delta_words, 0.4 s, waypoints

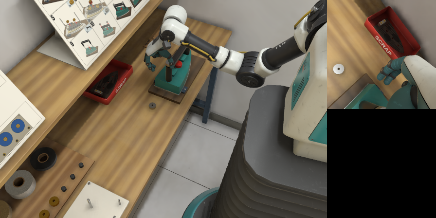R 0 877 886, 29 96 -5, -94 29 17, 60, tips 16 7 124, 24 82 125, 6 82 125, -10 40 66, -21 39 59. Base. Camera 1035, 1 79 61, 100 -1 0

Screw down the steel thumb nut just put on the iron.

R left 18 away 27 tipaway 0 close 7t497507500i500500500m500500500r500500500l500500500 B500500500
